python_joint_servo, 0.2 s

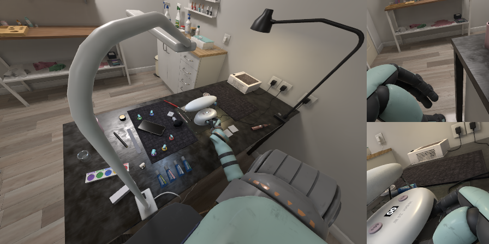R joints -6 12 30 106 -8 -41 124, 405 -571 29, 89 -12 -43, -14 -99 0, 17, tips 13 19 104, 13 62 107, 5 37 60. L joints 5 23 26 127 86 -103 57, 418 311 117, 10 -56 -82, -99 -17 0, 17, tips 13 -24 104, 20 -54 105, 6 -54 106. Torso joints 208. Base. Head -40 41. Camera 142 -55 578, 46 -49 -74, -64 -76 11
right.servo_j([-0.110, 0.213, 0.519, 1.851, -0.137, -0.711, 2.162])
right.gripper.move(0.017)
right.move_thumb(0.013, 0.019, 0.104)
right.move_index(0.013, 0.062, 0.107)
right.move_middle(0.005, 0.037, 0.060)
left.servo_j([0.082, 0.406, 0.453, 2.222, 1.498, -1.790, 0.990])
left.gripper.move(0.017)
left.move_thumb(0.013, -0.024, 0.104)
left.move_index(0.020, -0.054, 0.105)
left.move_middle(0.006, -0.054, 0.106)
torso.move(0.208)
base.move(0.000, 0.000, 0.000)
head.move(-0.706, 0.711)

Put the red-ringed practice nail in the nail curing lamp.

right.servo_j([-0.127, 0.208, 0.520, 1.868, -0.133, -0.710, 2.160])
right.gripper.move(0.035)
right.move_thumb(0.013, 0.008, 0.104)
right.move_index(0.013, 0.073, 0.105)
right.move_middle(0.005, 0.037, 0.063)
left.move_middle(0.006, -0.055, 0.105)
head.move(-0.703, 0.711)
